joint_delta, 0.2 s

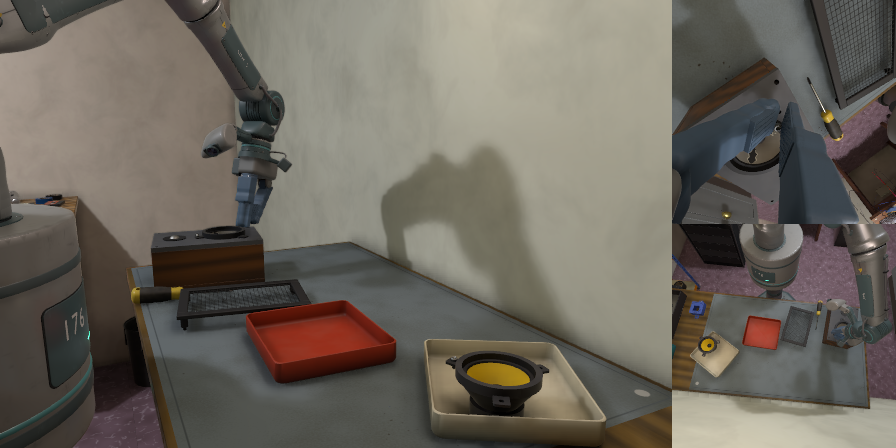R joints -53 57 77 2 64 -86, 377 479 930, -20 -22 -95, -63 -72 30, 7. Torso joints 280. Base. Camera 365 -644 1140, 18 96 -19, 98 -19 -2

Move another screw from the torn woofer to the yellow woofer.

R507496509503496498501 B500500500
